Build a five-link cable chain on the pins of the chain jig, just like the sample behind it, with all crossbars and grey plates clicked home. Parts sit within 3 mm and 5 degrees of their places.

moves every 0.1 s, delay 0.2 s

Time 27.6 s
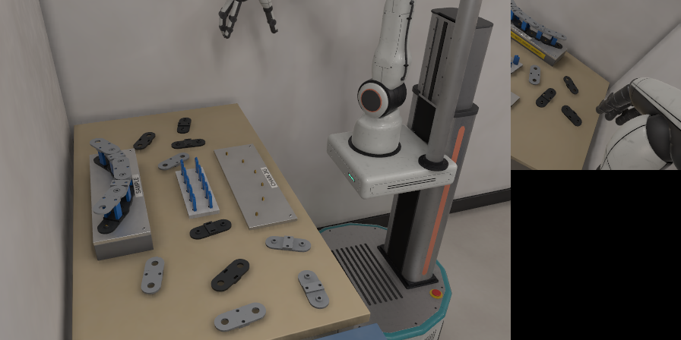C533 R494628655499600500404499473136t521485675i530648677m506649678r482650673l460647646e598573597

hold
Ri499500500m500498500
Ri497500500m500473498r500485502l500497502
Ri494500500m501437479r501441491l502469509
Ri493500499m502422446r502416458l509424494
Rm503443439r503428424l511413455
Rm502476456r501466433l506444432
Rr501494464l502483451
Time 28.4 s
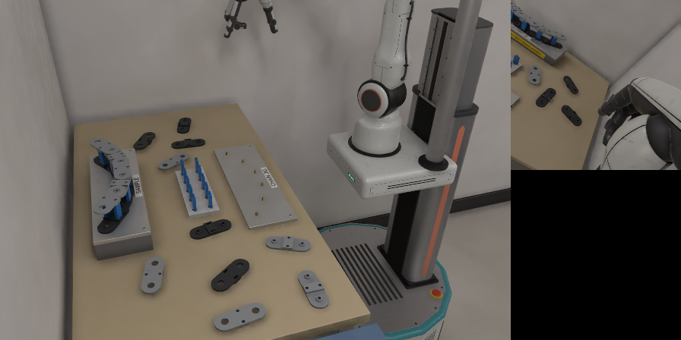C533 R494628655499600500404499473104t521484675i523646677m507573641r484574648l466590651e598573597

Rm500498491l501501481
R500500500m500500493r501500497l500502494
Rl501502495 B500505500
B499518500
Rl501500498 B499533500
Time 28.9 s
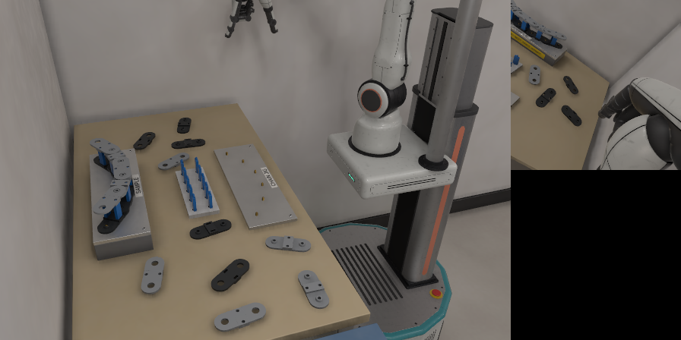C533 R494628655499600500404499473097t521484675i522643678m509561607r486557594l469555588e598573597

Rr500501500 B499545500
B498550500
B498547500
B499539500
B500524500
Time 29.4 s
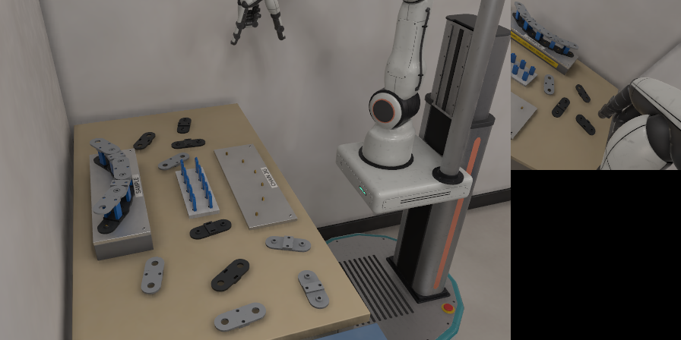C533 R500628634499600500404499473097t521484675i522643678m509562606r486557594l470555585e603573579

hold
hold
hold
hold
hold
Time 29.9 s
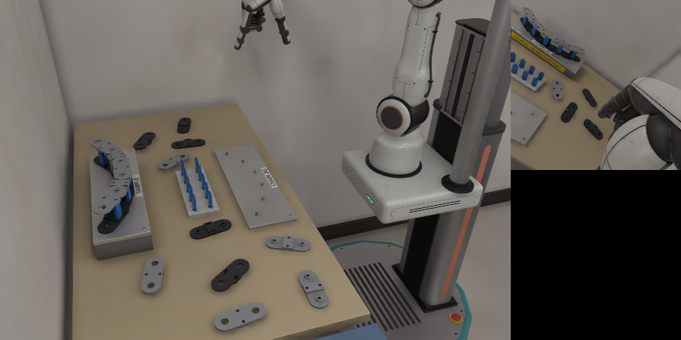C533 R502629627499600500404499473097t521484675i522643678m509562605r486557594l470555585e606573568

hold
hold
R500501500
R500505500e500505500
R500512499e500513500
R501520499e500519500
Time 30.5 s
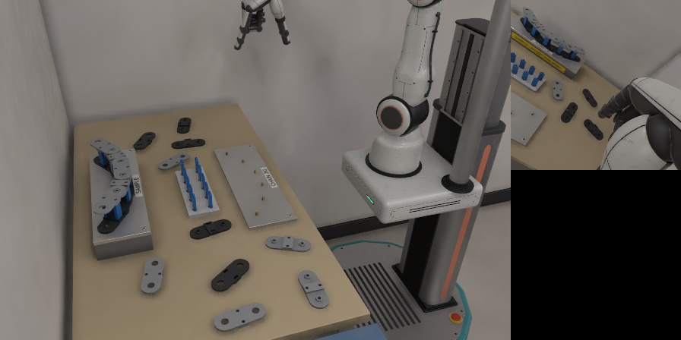C533 R502629626499600500404499473097t521484675i522643678m509562605r486557594l470555585e606573568

R501525500e500521500
R500524500e500521500
R500522499e500521500
R500520499e500521500
R500519500e500520500
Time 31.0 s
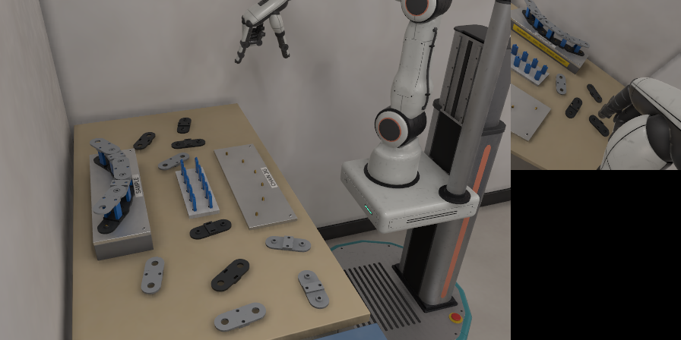C533 R502641626499600500404499473097t521484675i522643678m509562605r486557594l470555585e606582568

R500518500e500520500
R501519500e500520500
R501517500e500520500
R500511499e500518500
R500503499
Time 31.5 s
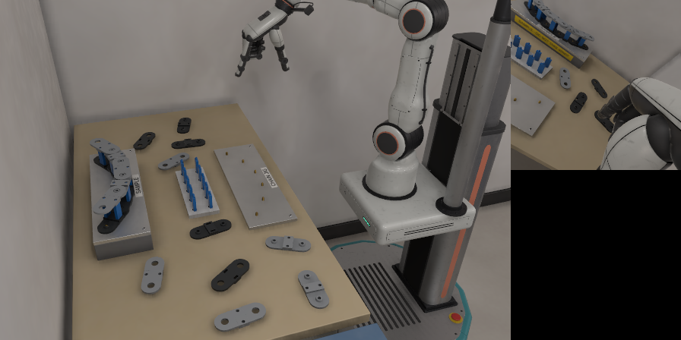C533 R503652626499600500404499473097t521484675i522643678m509562605r486557594l470555585e606594568

hold
hold
hold
hold
R494504501500501500500t500504501i499497500
R486508502t500510501i499492500
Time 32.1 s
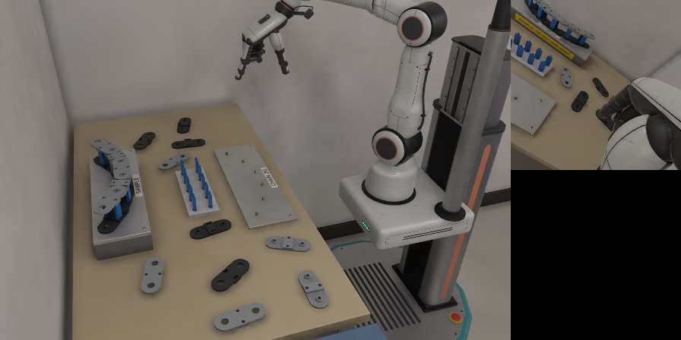C533 R502654626499600500404499473097t521484675i522643678m509562605r486557594l470555585e606598568

R477513503500502500500t500514501i500492500
R470517504500503500500t500513500i500494498
R462523506500504500500t500512500i500493499
R456526507501505501500t500513500i500489500
R453527507501505502500t500513500i500487500
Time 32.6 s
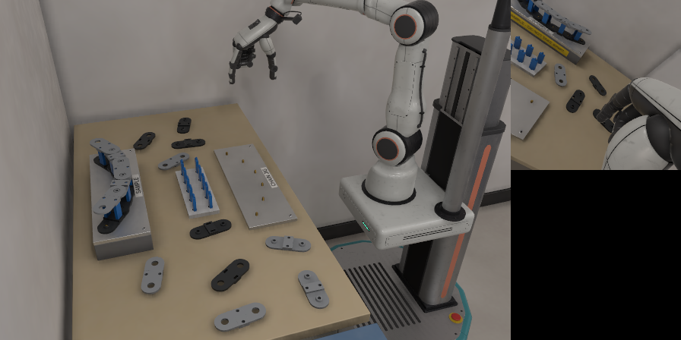C533 R493659628500600499403500476078t522498677i521633678m509562605r486557594l470555585e601598573

R452528507501505502500t500512500i500488500
R451529507501505502500t500510499i500489496
R450529507501505502500t500509495i500488488
R452528507501506502500t500510488i502488481
R452528507501506502500t500509485i500496491
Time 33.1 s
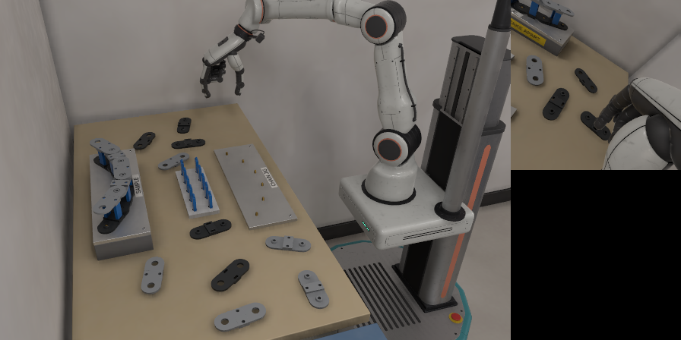C533 R467675632502600499401501485050t522517676i521615677m509562605r486557594l470555585e583602585

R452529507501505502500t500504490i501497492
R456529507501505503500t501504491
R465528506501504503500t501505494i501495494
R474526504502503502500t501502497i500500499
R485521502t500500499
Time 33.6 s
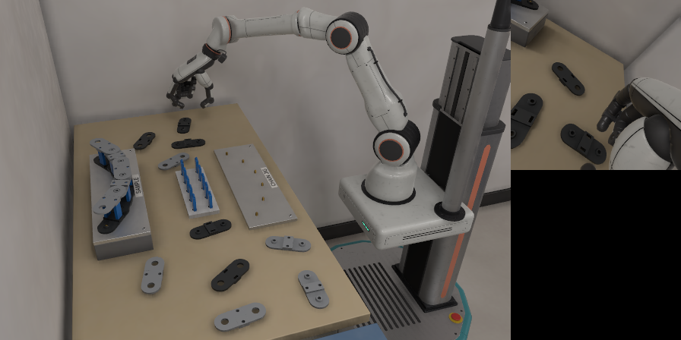C533 R441691636502600499400502495032t522529661i523602659m509562605r486557594l470555585e562613594

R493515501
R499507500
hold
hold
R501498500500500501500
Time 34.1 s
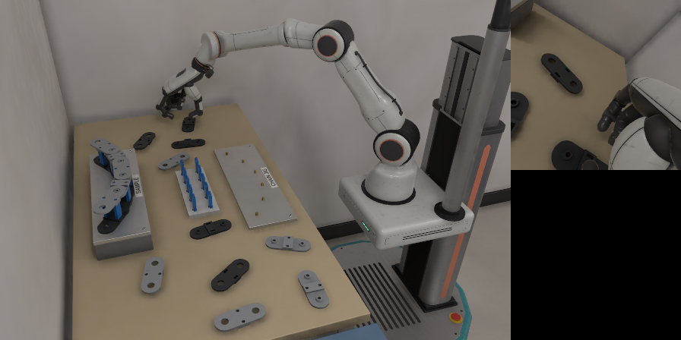C533 R432702638501600500400501498030t523531657i523602658m509562605r486557594l470555585e555618596

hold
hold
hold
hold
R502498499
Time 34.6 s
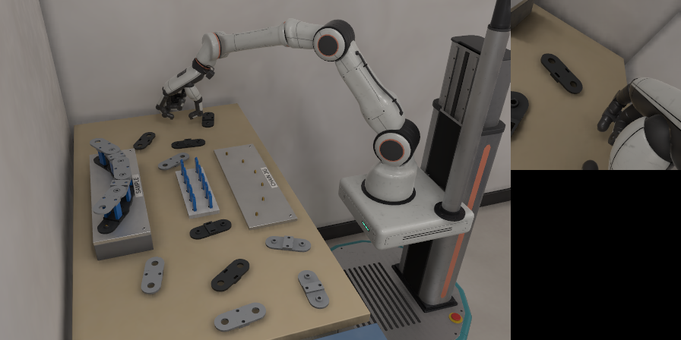C533 R432702638500600500400500498030t523531657i523602658m509562605r486557594l470555585e555618596

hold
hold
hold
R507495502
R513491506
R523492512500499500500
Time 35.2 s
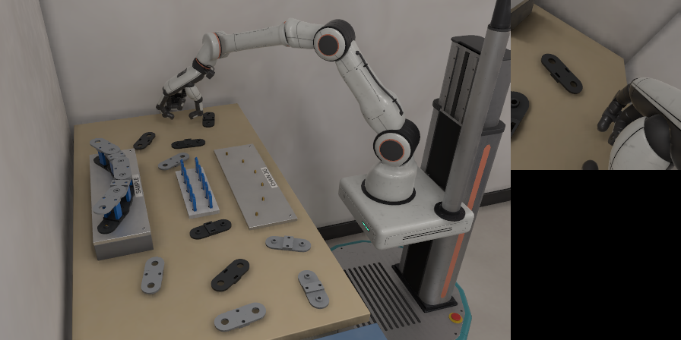C533 R433702638500600500400500498030t523531657i523602658m509562605r486557594l470555585e555618596

R532497516500498500500
R536499519499498500500
R534499517499498500500
R526503513
R517506508500499499500
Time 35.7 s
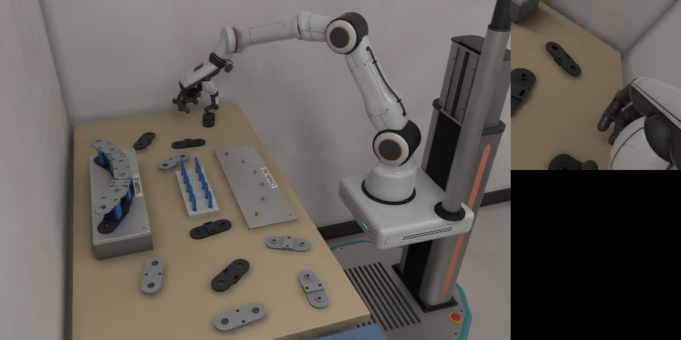C533 R448699646499600500400499495030t523531657i523602658m509562605r486557594l470555585e564613596

R508505503
hold
hold
hold
R503504500
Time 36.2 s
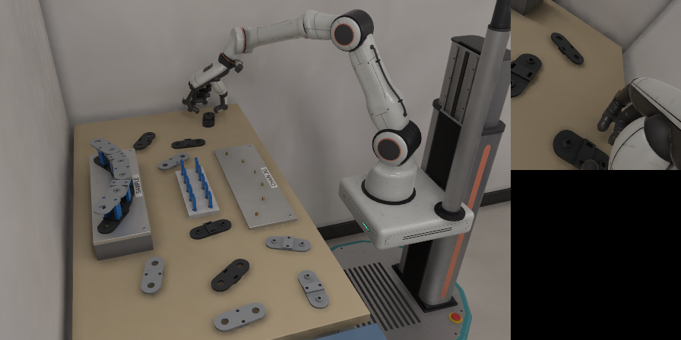C533 R454702649500600500400500494030t523531657i523602658m509562605r486557594l470555585e567611597

R504509501
R504512502
R503511501500501501500
R503512500
R502510499
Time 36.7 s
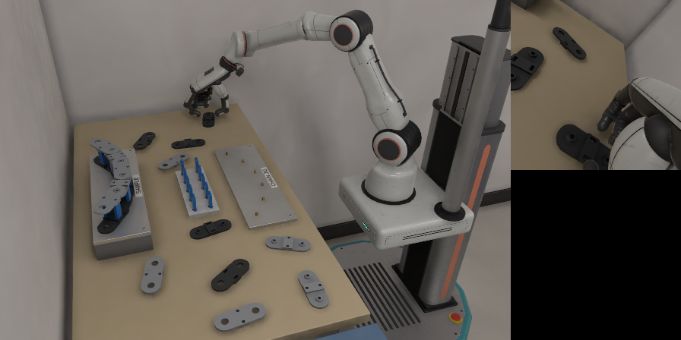C533 R455706650500600500400500494030t523531657i523602658m509562605r486557594l470555585e567611598

R501506499
hold
hold
Rt501503498i501497499
Rt501505498i501495499
hold
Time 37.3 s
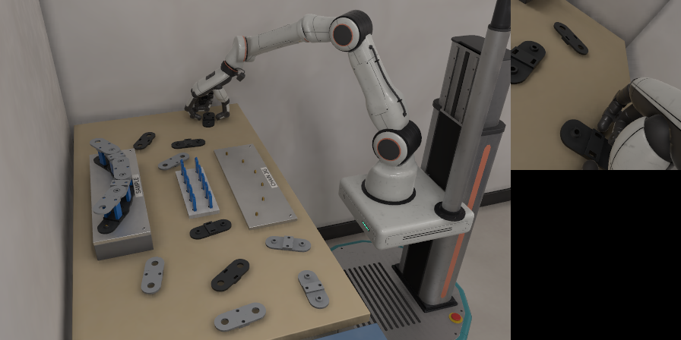C533 R455709650499600500400499495030t523531656i523602657m509562605r486557594l470555585e567612598

Ri500495500
Ri500499500
Rt500503499i500498499m500500499r500500499l500500499
Rt501506498i501496498m500500495r500500496l501500496
Rt501507498i501495498
R501499500m500500495r500500496l501501496
R501495500m500500496r500500496l501501496
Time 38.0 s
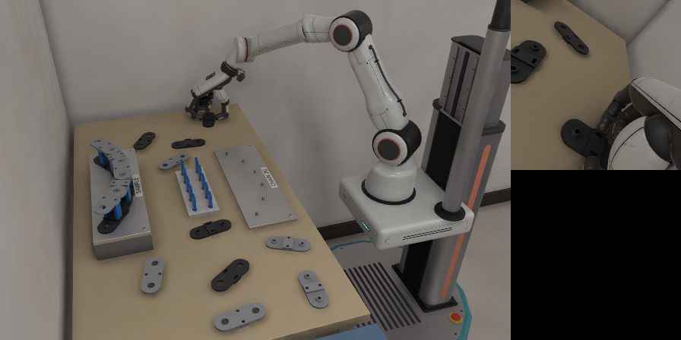C533 R455710649499600500400499495023t524536654i524597656m509562604r486557592l470555583e566612598

R501490500t500505499i501495499m500500496r500501496
R500487499m501500496r500501496l501501497
R501489499m501500496r500501496l500501497
R501493499i500494498m500500496r500501496l500501497
Rt500506498m500500496r499501496l500501497
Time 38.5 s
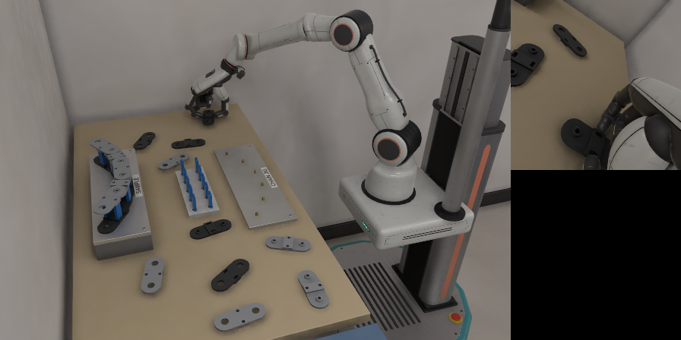C533 R455707650499600500400499495022t524537654i524597656m509562596r486558586l470557578e567611598

R500498500m500501496l500501497
Rr499502498
R501498498
R503495493500498500500m500501499r500502499l500501499
R506491487500496500500
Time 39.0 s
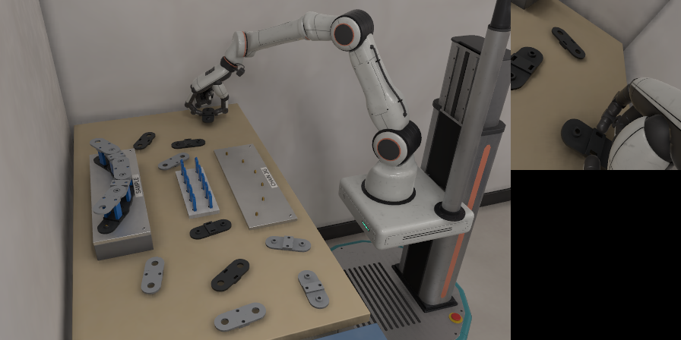C533 R455705650499600500400499495022t524537654i524597656m509563590r486559581l469559573e567611597

R510491476500492500500
R514493465500488500500
R518494454500485499500
R520494447499483499500
R522493443499482499500
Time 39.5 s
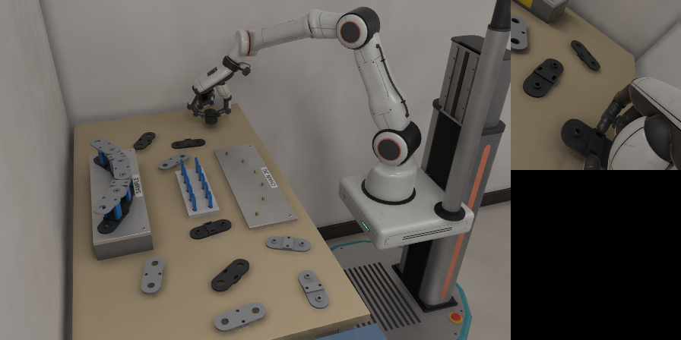C533 R459702640499600500401499483022t523537654i524597656m509564589r486560580l469560572e572608593

R522493443499481499500
R522493442499481499500
R522494443499481498500
R522494444499481498500
R521496446498481498500
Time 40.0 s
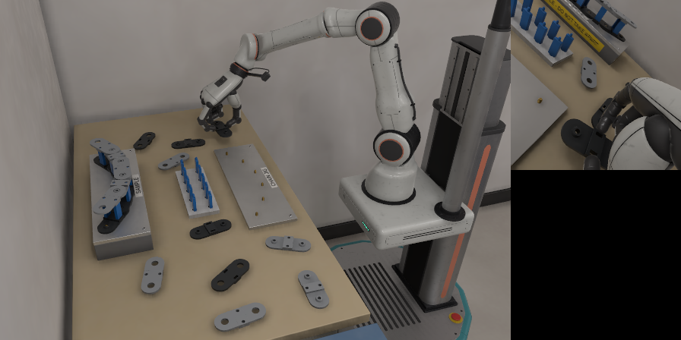C533 R470699609499600501413500451022t523537654i524597656m509564589r486560580l469560572e582602582

R519501452498483498500
R515508461498486499500
R510512476498492499500
R506514487
R502509496
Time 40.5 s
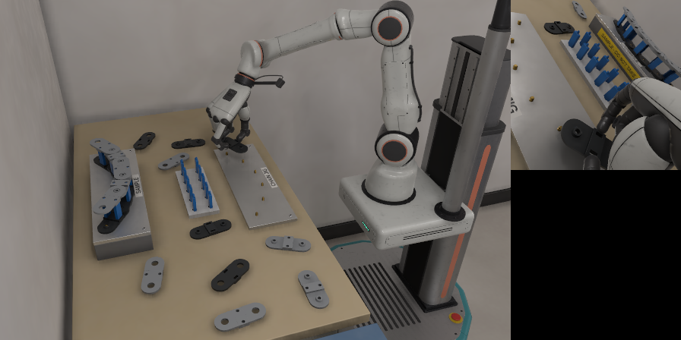C533 R480699583500600502433501426022t523537654i524597656m509564589r486560580l469560572e589600576

hold
hold
R501499500
hold
R500502499
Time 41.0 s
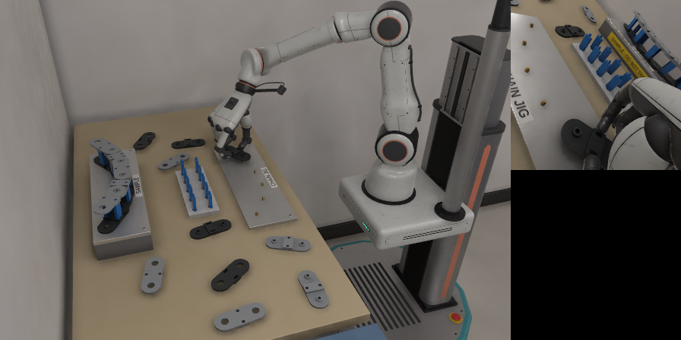C533 R481703579501600500435501424022t523537654i524597656m509564589r486560580l469560572e588600576

R499504499499501501500
R499505499
R500504500
R501504500
R501504500
R501504500
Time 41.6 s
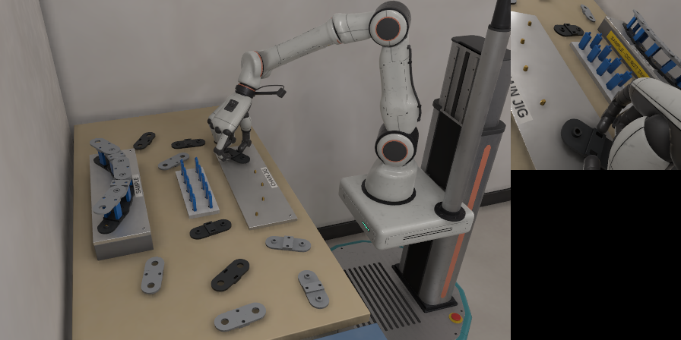C533 R481705579500600499434499425022t523537654i524597656m509564589r486560580l469560572e588600576

R500504500
hold
R501500500
hold
hold
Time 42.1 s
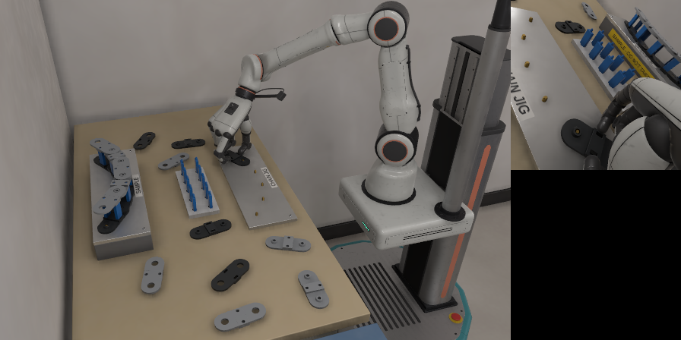C533 R481707579500600499434499425022t523537654i524597656m509564589r486560580l469560572e587600576

Rt501504499i501496499
Rt500501500i500499500
Rt500499500i500501500
Rt500499500i500501500
Rt500498500i500502500
Rt500497500i500502500
Rt499496501i499504503
hold
Ri499504504
Ri499504503
hold
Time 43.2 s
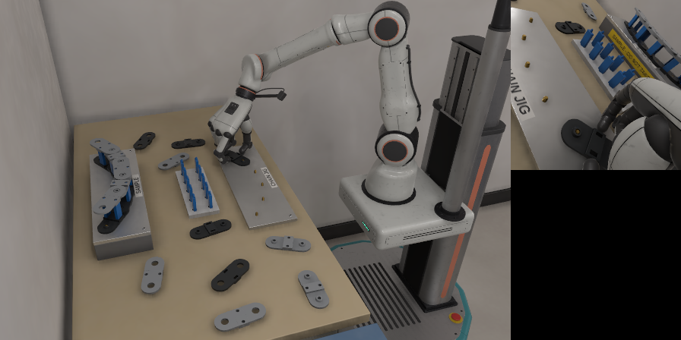C533 R481707579500600499434499425029t523532655i524600657m509564589r486560580l469560572e587600576

Rt500501500i498505502
R500501500
R500494500r501500500l499500500
R500486498t501502499i500500499m499498516r501497514l501496513
R498481485501502500500t501504499i501491497
R497481470501504500500i502489497r499498511
R495484456500505500500t501506500i501497499r499500503
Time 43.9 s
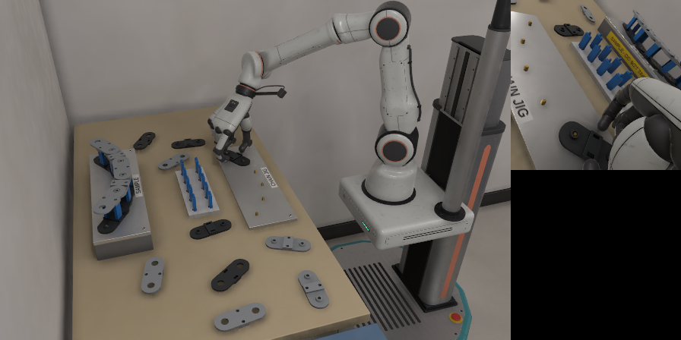C533 R481704578500600499434499425030t523532655i522604659m509563592r487559582l468558574e588600576

R494485446500507500500t501505500i501496500
R494487443500507501500
R494486441500507501500t500502500i500497500
R493486442499507501500t500499500i500498499l501500499
R493486440499508502500t500502499i500496498m500500497r500500497l501500497
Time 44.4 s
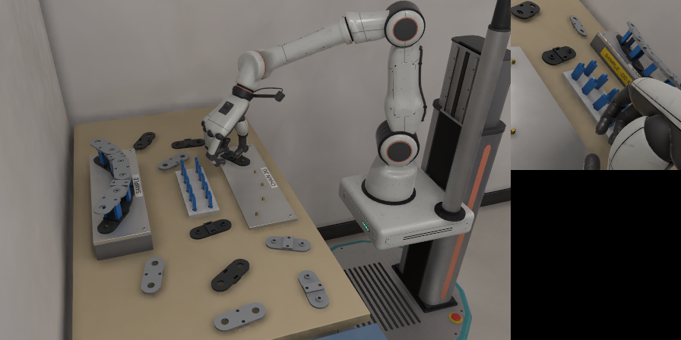C533 R478695554501600500426501433017t524539655i525594657m508562605r486557594l469556585e595599571

R493486441499508502500t500498500i500499500m500500501r500500501l501500500
R493485441499507502500t500501500i500498500m501500500r499500500l501500500
R493488441499507501500i499501501m500500502r500500502l500500501
R494492442499507501500
R494505444499507501500i500501500
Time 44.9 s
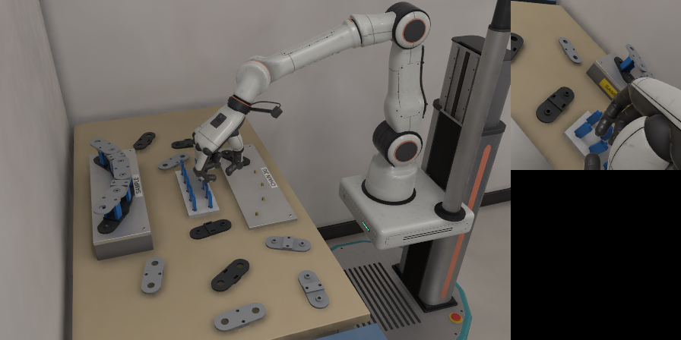C533 R473688521500600501417501444016t524539654i525592656m509561605r486557593l470556584e595599568

R494519450499507502500
R496531467
R499535482498501501500
R500531493
R500522499
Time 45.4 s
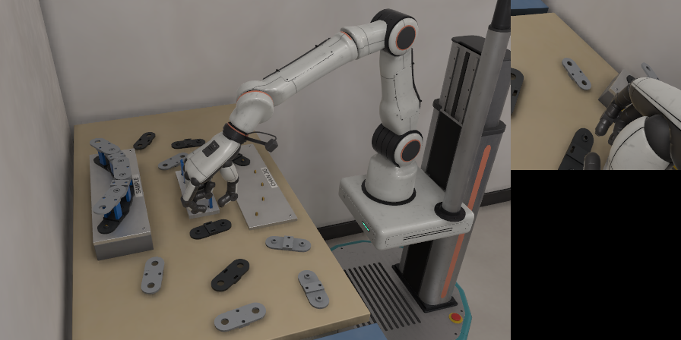C533 R470694494500600501411500455015t524541654i525592656m509561605r486557594l470556584e585601559

R501511502
hold
hold
hold
hold
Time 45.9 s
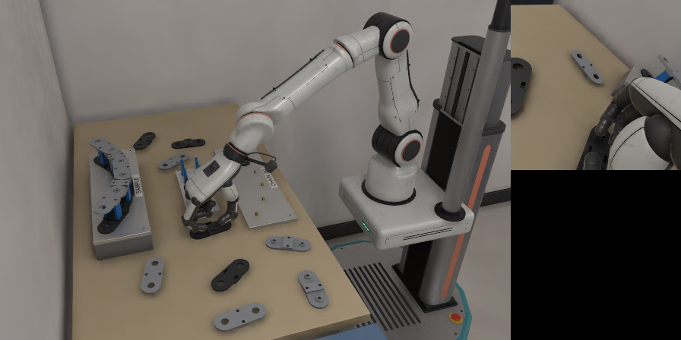C533 R470704491500600499411499455015t524541654i525592656m509561605r486557594l470556584e582602557

hold
R500500502
hold
R500499502
hold
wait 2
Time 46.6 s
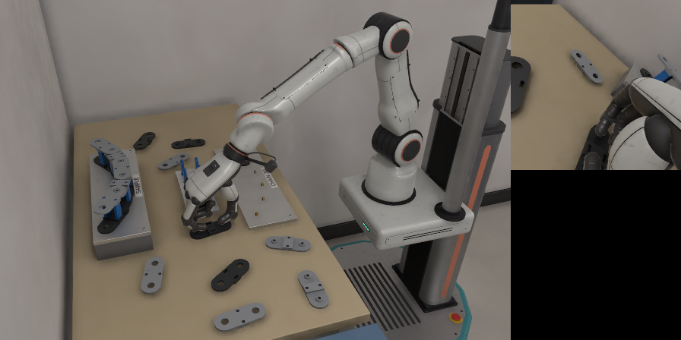C533 R470704492500600499411499455015t524541654i525592656m509561605r486557594l470556584e582602558

R501504501
R501509501
R500511501
R500508501
R501504501
hold
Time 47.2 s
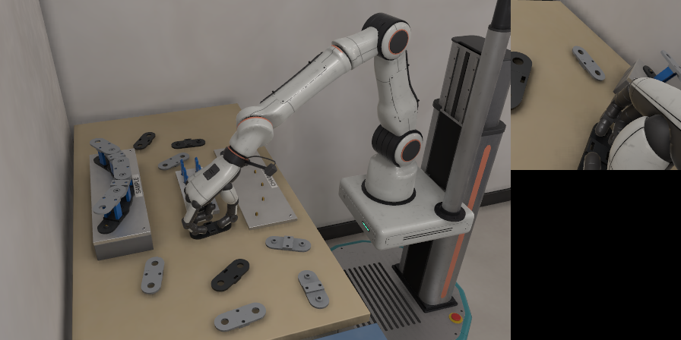C533 R470707492500600499411499455015t524541654i525592656m509561605r486557594l470556584e581602557

hold
Rt500503500i500498500
Rt500505500i500496500
hold
Rt500503500i500496501
Rt500502500i500496501
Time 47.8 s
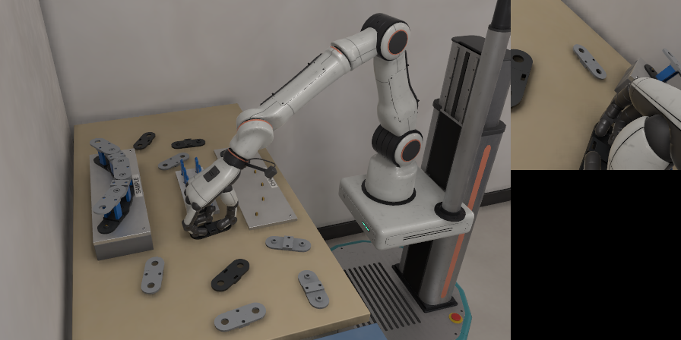C533 R470709492499600499411499455012t524543654i525591656m509561605r486557594l470556584e580602557

Rt500497500i500496501
Ri500495500
Ri500495500
Ri500495500
Ri500495500
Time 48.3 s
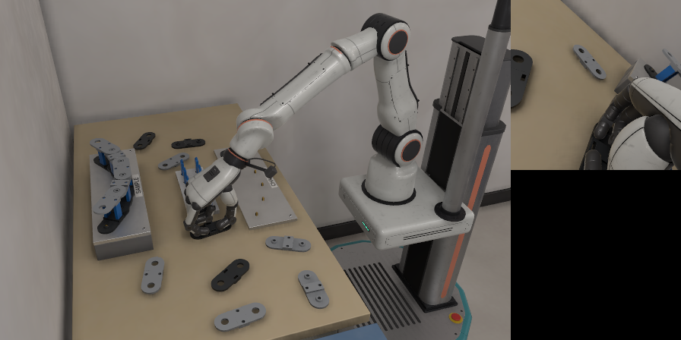C533 R470708492499600499411499455009t524543655i525586657m509561605r486557594l470556584e580602557

Rt500503500i500499500
Rt501506499i501499499m500501498r500500498l500500498
R501501500m500500496r500500496l501500496
R502500496t501506499i501497499m500500495r500500496
R503500492m500500495r500500496l501501496
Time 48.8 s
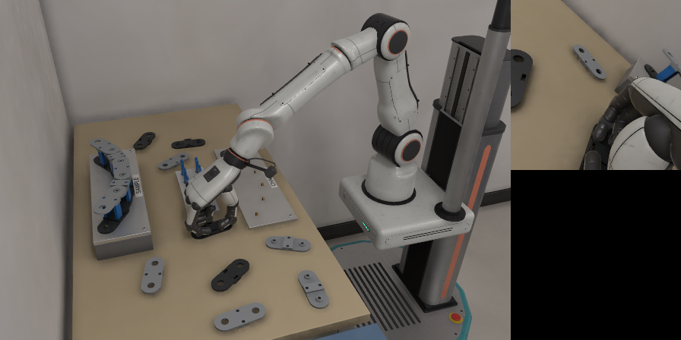C533 R470708492500600499411499455008t524543655i526583656m509562604r486557593l470556583e580602557

R504500490m500500496r500501496
R504500490i500495498m500501496l500501497
hold
R501500498r499501498
hold
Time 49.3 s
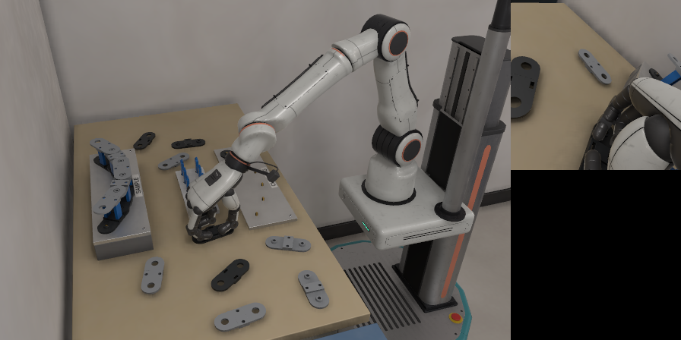C533 R471708488500600499411499455008t524544655i526583657m509562597r486558587l470557578e580603556

hold
Rt500504499i500497499
Rt500501500i500499500
Rt500499500i500501500
Rt500498500
Rt500497500i500503500
Rt500497500
Rt500494501i499509501m500500502r500500502l500500501
Rt500494501i498510501m500500503r500500503l501499503
Ri498510500m500501505l501498504
Rt500497500i498507500m500499507r500500503l501498504
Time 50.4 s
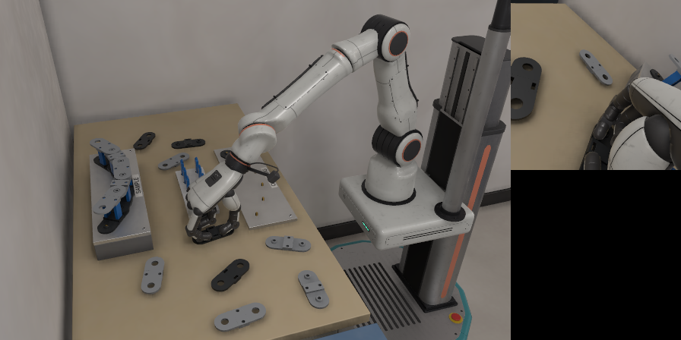C533 R471708487500600499411499455013t524541655i526586656m509563596r486558586l469557577e580603555

R500499501t500499499i499504500m500499506r500500503l500500502
R500493501m500499504r500500503l500500503
R500486502t500499499i499504500m500500502r500500503
R500484502500495500500t499495502i499506502l501500502
R500489502501489500500r500499502
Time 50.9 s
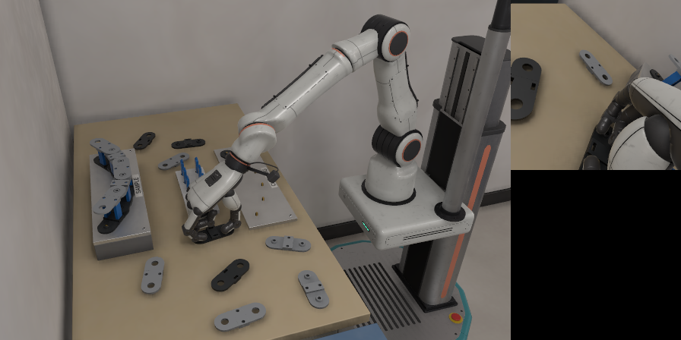C533 R471708487500600499411500455022t524536654i524597656m509562605r486558591l469555582e580603556

R500494502500485500500
R500497502500482500500
R500498502500481500500
R500499502499479499500
R499498502499477499500
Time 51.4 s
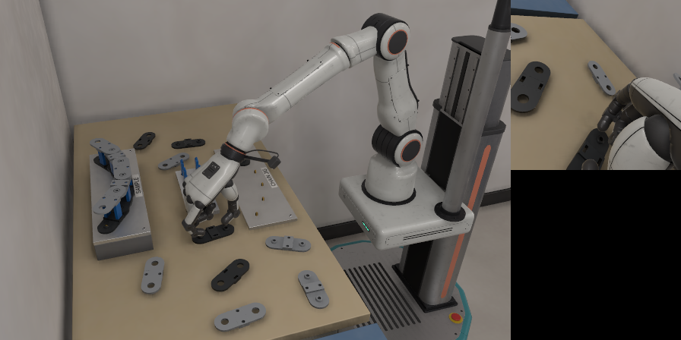C533 R471703488499600500422500437030t523531656i523603658m509562606r486557594l470555584e580603557

R499499502499474500500
R500499502499471499500
R500499503499469499500
R499500502499468499500
R499500502500467498500
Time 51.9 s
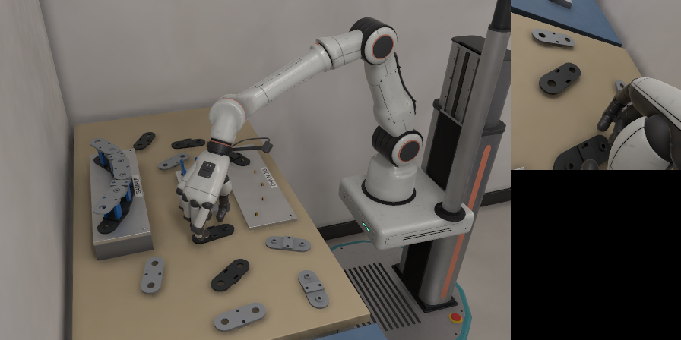C533 R470702488498600500460500408030t523531656i523603658m509562606r486557594l470555584e571606557

R499500503500467498500
R499501503500469499500
R500501502501473499500
R500502502501478498500
R500504502501485498500
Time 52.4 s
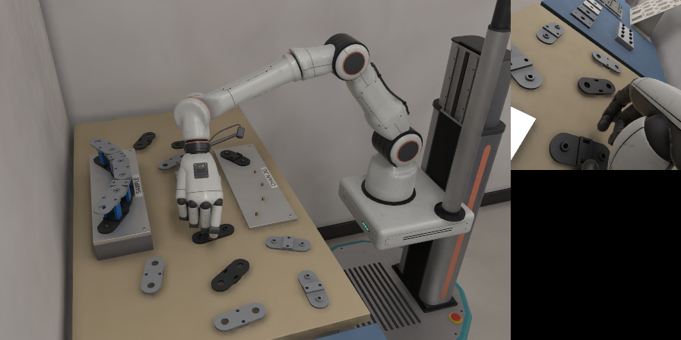C533 R469702489497600499521499402030t523531656i523603658m509562606r486557594l470555584e554616553

R500505502501492498500
R501503501
hold
hold
R502504501500501500500
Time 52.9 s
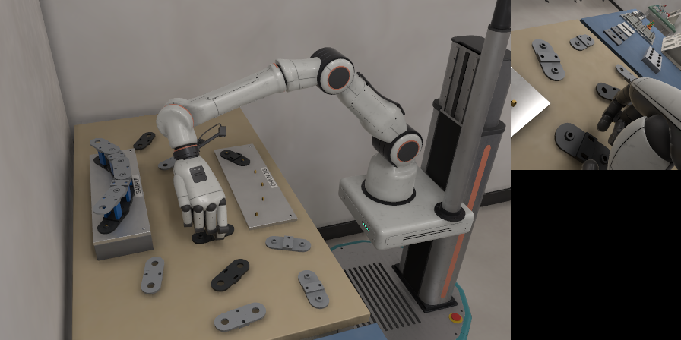C533 R469704490499600499545500411030t523531656i523603658m509562606r486557594l470555584e547623550

R503510502500502500500
R502512502
R501510501
R501506501
hold
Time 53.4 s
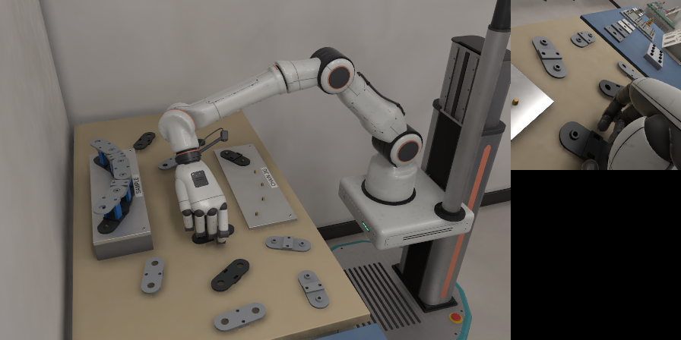C533 R470708490500600500543500410030t523531656i523603658m509562606r486557594l470555584e547622550

R501502501500500500500i500500501
Rt501507498i500497499
Rt501505498i501495499
hold
Rt500503500i500495500
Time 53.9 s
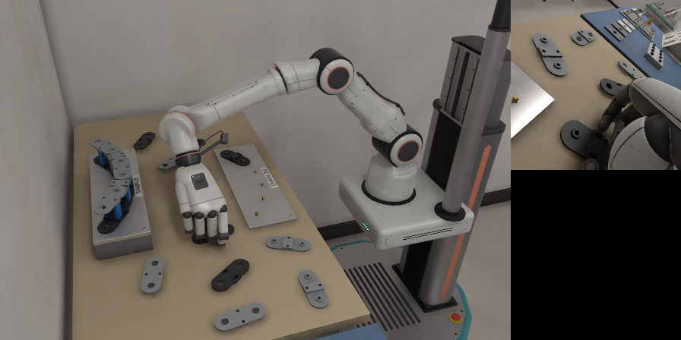C533 R470709489500600499543499410026t523534655i523601657m509562606r486557594l470555584e546623550

Rt500502500i500499500m500500499
Rt500504499i500497499m500500496r500501497l500501497
R500500502t501506498i501496498m500499495r500500496l501500496
R500496501m500500495r500500496l501501496
R501491501t501506498i501495499m500500495r500500496l501501496
R501488501m500500496r500500496
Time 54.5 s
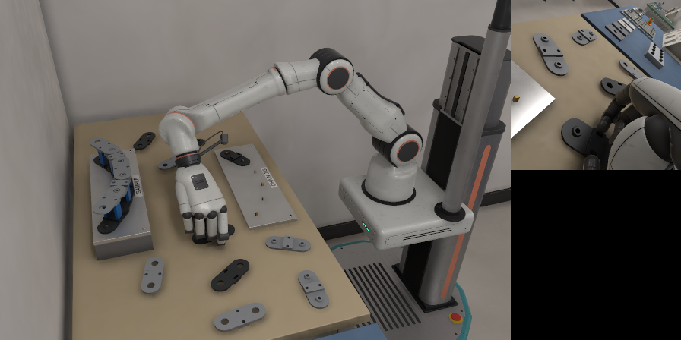C533 R470709490500600499543499410021t524537655i524598656m509561601r486557590l470556581e546623550

R501489501m500500496r500501496l500501497
R501493501m500500496r500501496l500501497
Rm500500496r500501496l500501497
Rm500500496r500501496l500501497
Rm500501496r499501496l500501497
